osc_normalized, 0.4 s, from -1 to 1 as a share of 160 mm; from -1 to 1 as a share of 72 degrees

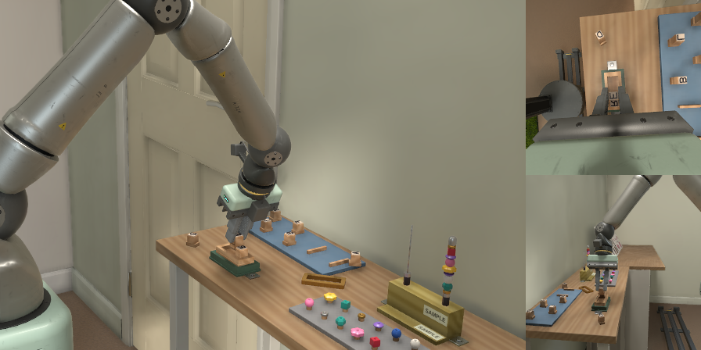R 530 92 68, -1 43 -90, 100 1 -1, 17. Camera -218 -1070 622, 54 78 -30, 83 -56 3

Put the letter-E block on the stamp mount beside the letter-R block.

[-0.002, 0.000, -0.089, 0.000, 0.000, 0.000, 0.78]
